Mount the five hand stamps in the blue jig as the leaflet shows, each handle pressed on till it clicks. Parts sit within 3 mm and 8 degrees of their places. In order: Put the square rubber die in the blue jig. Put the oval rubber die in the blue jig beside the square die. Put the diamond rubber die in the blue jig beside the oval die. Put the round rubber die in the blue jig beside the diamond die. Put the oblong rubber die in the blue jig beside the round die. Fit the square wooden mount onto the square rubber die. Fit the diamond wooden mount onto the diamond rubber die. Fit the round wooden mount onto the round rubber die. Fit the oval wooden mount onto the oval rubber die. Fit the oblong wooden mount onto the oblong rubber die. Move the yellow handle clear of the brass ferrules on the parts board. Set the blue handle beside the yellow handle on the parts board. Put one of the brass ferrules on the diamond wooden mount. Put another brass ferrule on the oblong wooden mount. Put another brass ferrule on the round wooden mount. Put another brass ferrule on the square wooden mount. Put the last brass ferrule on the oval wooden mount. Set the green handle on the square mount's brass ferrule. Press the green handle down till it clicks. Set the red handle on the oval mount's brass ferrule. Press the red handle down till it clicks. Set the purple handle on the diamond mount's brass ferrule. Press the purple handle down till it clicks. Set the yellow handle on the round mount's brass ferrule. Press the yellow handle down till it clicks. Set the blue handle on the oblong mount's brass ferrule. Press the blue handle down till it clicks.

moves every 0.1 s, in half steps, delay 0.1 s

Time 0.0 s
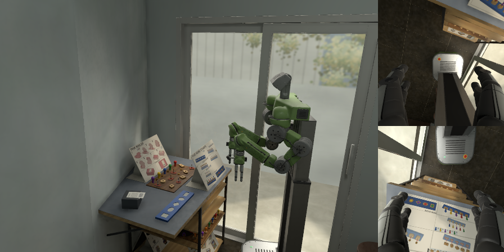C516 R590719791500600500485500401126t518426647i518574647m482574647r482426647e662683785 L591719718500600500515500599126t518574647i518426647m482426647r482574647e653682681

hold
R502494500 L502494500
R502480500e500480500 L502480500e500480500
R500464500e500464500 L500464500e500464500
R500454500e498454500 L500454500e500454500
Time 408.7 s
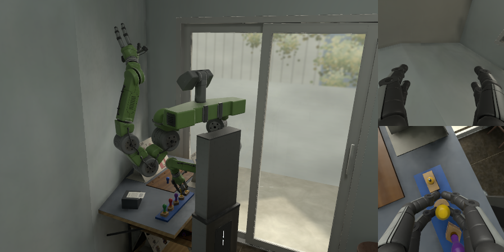C516 R495751719529592526567500426000t518492646i518508647m482515649r482489647e550690680 L426495632478432570538560571126t518574647i518426647m482426647r482574647e431613580

hold
hold
R503502503
hold
hold
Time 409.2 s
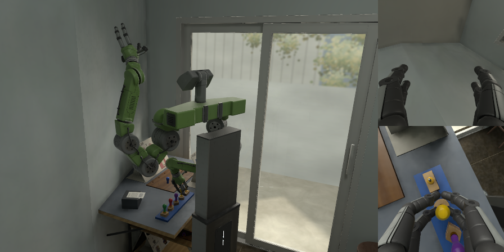C516 R495751719529592526567500426000t518492646i518508647m482515649r482489647e550690680 L426495632478432570538560571126t518574647i518426647m482426647r482574647e431613580

hold
hold
Rm500505500r500496499
Rm500504499
Rm500504499r500496499
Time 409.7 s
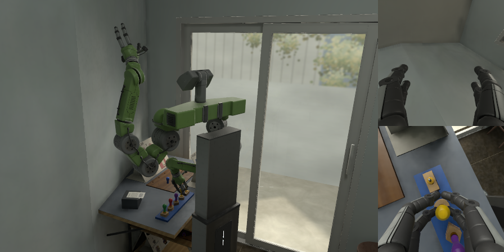C516 R495751719529592526567500426000t518492646i518508647m482517649r482488647e550690680 L426495632478432570538560571126t518574647i518426647m482426647r482574647e431613580

Rm500506500r500495500
Rm500505499r500494500
Rm500505499r500494500
Rm500504499r500493500
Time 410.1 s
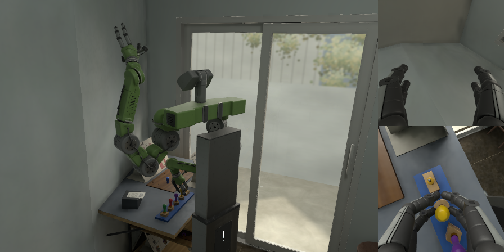C516 R495751719529592526567500426000t518492646i518508647m482523648r482482646e550690680 L427495632478432570538560571126t518574647i518426647m482426647r482574647e431613580

Rm500503499r500493500
hold
hold
hold
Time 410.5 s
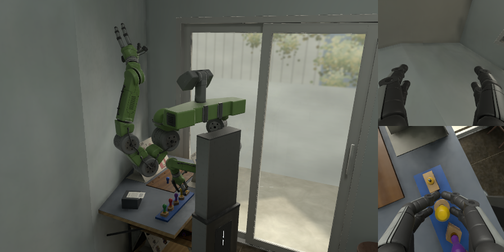C516 R495751719529592526567500426000t518492646i518508647m482526647r482475646e550690680 L426495632478432570538560571126t518574647i518426647m482426647r482574647e431613580

R504478498
R504460495
R493458486
R480470477
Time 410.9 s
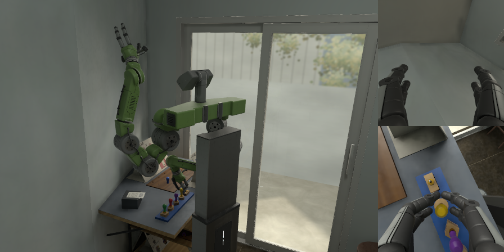C516 R495746718529592526567500426000t518492646i518508647m482526647r482474646e551689680 L426495632478432570538560571126t518574647i518426647m482426647r482574647e431613580

R474490475
R476506479499500502500
R486512488
R497512497
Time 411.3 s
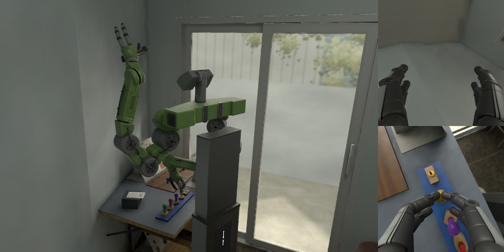C516 R490745714528592526567500426000t518492646i518508647m482526647r482474646e548687681 L426495632478432570538560571126t518574647i518426647m482426647r482574647e431613580

R503512500
R503516500t500501500i500497499
Ri500494498
R506514500t499502500i500490497
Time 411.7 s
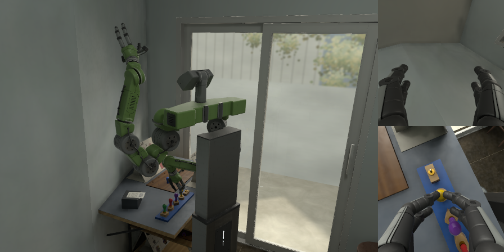C516 R489746713528592527567501426004t519491647i518512648m482526647r482474646e547687681 L427495632478432570538560571126t518574647i518426647m482426647r482574647e431613580

Rt498503500i500487495
Rt498504500i500485494
R504508501t499503500i500488496
R506486500t500501500i500496499
R503462505t500499499i500501500
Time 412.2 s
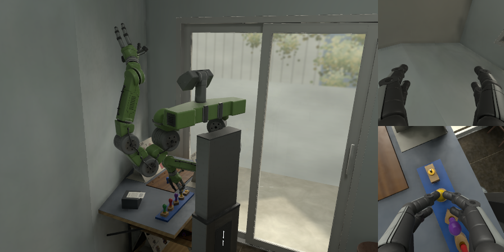C516 R489746713528592527567501426003t519491647i518511648m482526647r482474646e547687681 L427495632478432570538560571126t518574647i518426647m482426647r482574647e431613580

R491448535499498502500t501496499i500507501m500502500r500498500
R479452567500494500500t500486499i500516500m500508500r500492500
R470478596500492500500t500484500i500516499m500510500r500489500
R464504615500492500500m500507500r500493500
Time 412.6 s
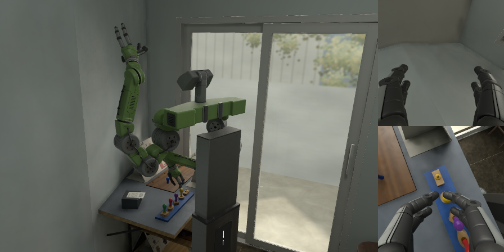C516 R487737720527592527568501427011t519486646i518514647m482528647r482472647e544685682 L427495632478432570538560571126t518574647i518426647m482426647r482574647e431613580

R461518625501490498500m500502500r500498500
R459520626503488500500m500498500r500502500
R459520626503488503500m500496500r500503500
R459520626503490503500m500496500r500504500
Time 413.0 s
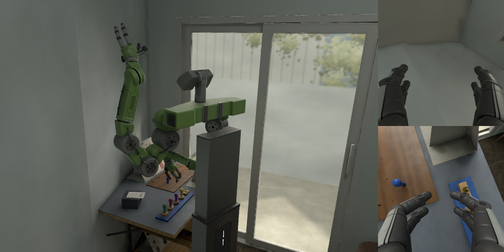C516 R479739745527592527573499432035t519474647i518526646m482534647r482465647e529688691 L426495632477432570538560570126t518574647i518426647m482426647r482574647e431613580

R459520623503490503500m500495500r500505500
R462522618503490503500m500495500r500505500
R471526594503492503500m500496500r500505500
R479526567503494503500m500497500
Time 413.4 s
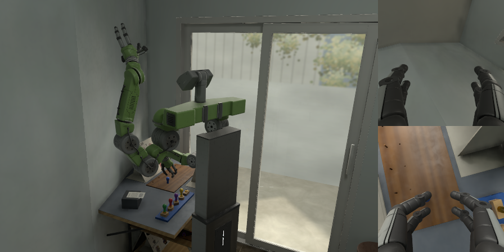C516 R470744772525592529577499436036t519474647i518526646m482529647r482470647e515685706 L426495632477432570538560570126t518574647i518426647m482426647r482574647e431613580

R491518535
hold
hold
R501498498502498501500
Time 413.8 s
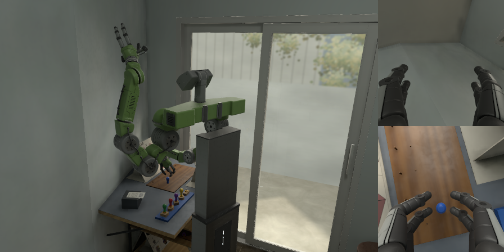C516 R467748781524592530579500438036t519474647i518526646m482526647r482474647e510683712 L426495633477432570538560571126t518574647i518426647m482426647r482574647e431613580

hold
hold
R500518500
R500534500501500498500
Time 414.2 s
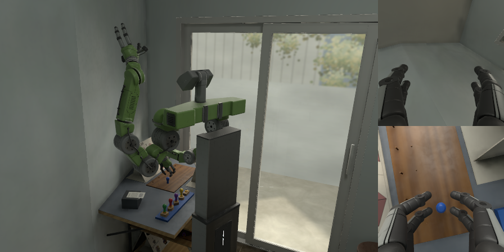C516 R467748781523592531579500439036t519474647i518526646m482526647r482474647e511683712 L426495632478432570538560571126t518574647i518426647m482426647r482574647e431613580

R501542498
R500540500
R501538498
R501534498
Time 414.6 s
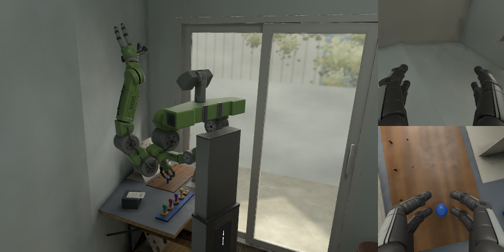C516 R466756781524592531579500439036t519474647i518526646m482526647r482474647e509683713 L426495632477432570538560571126t518574647i518426647m482426647r482574647e431613580

R503520500
hold
hold
hold
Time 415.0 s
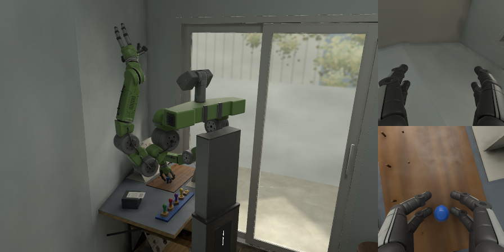C516 R466761781524592531579500439036t519474647i518526646m482526647r482474647e508684713 L426495632478432570538560571126t518574647i518426647m482426647r482574647e431613580

hold
hold
hold
R503498500
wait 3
Rt500507502i500496501m500496501r500504501
hold
Rt500508501i500496501m500496501r500504501
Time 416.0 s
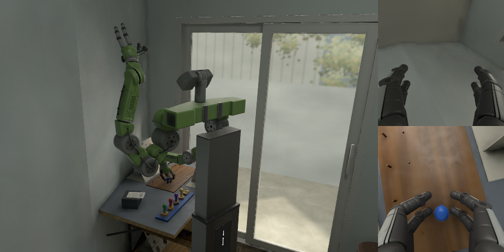C516 R466761781524592531579500439034t519476647i518526647m482525647r482474647e509684713 L426495632478432570538560571126t518574647i518426647m482426647r482574647e431613580

Rt500511499i500496501m500495501r500504501
Rt500511498i500496501m500495501r500505501
Ri500495501m500494500r500506501
Ri500494500m500493499r500507500
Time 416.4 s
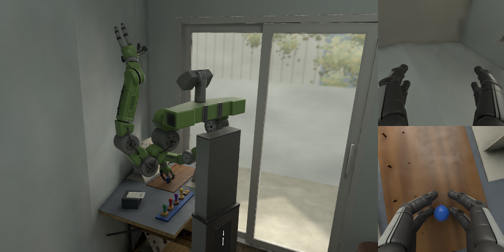C516 R466761781524592531579500439016t519489647i518521648m482520648r482479648e509684713 L426495632478432570538560571126t518574647i518426647m482426647r482574647e431613580

Ri500493499m500492499r500508499
Ri500492499m500492499r500508498
Ri500492498m500492498r500509497
Rm500492497r500509497
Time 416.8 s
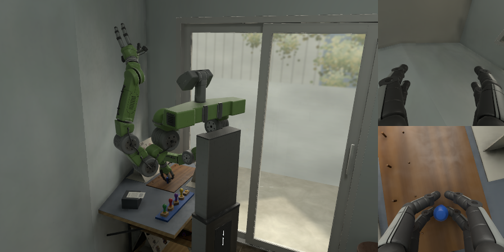C516 R466761781524592531579500439005t519492646i518513648m482514648r482486648e509684713 L426495632478432570538560571126t518574647i518426647m482426647r482574647e431613580

Ri500497499
R501494498
R503474497
R511454491500502500500
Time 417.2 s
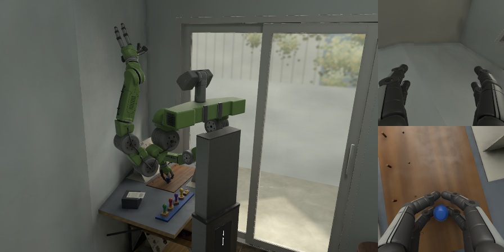C516 R466760781524592531579500439000t519492646i518508646m482513648r482486648e509684713 L426495632478432570538560571126t518574647i518426647m482426647r482574647e431613580

R532452467500508500500
R554464438500516500500
R572476414498520499500e564534439
R580484405498522499500
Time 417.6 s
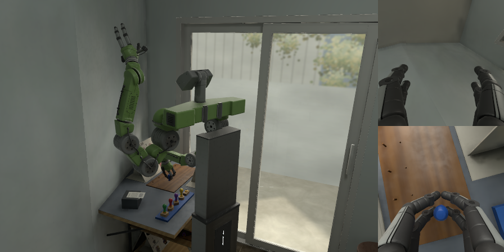C516 R472752774525592530576501435000t519492646i518508646m482513648r482486648e516687706 L426495633478432570538560571126t518574647i518426647m482426647r482574647e431613580

R585488402498522499500
R584488400498524499500
R584490400497524497500
R580490405497522497500
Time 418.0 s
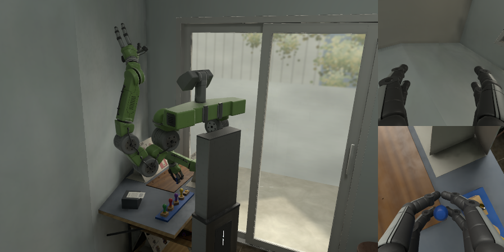C516 R489748753529592526565501424000t519492646i518508646m482513648r482486648e533692691 L427495632478432570538560571126t518574647i518426647m482426647r482574647e431613580

R567492423497518497500
R551494444498514499500
R529496470498510499500
hold
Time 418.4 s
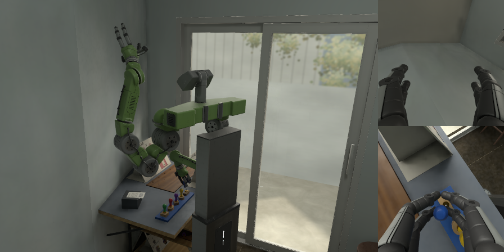C516 R502746736532592522555501416000t519492646i518508646m482513648r482486648e547690681 L427495632478432570538560571126t518574647i518426647m482426647r482574647e431613580

hold
R502502501
R503500500498500499500
hold
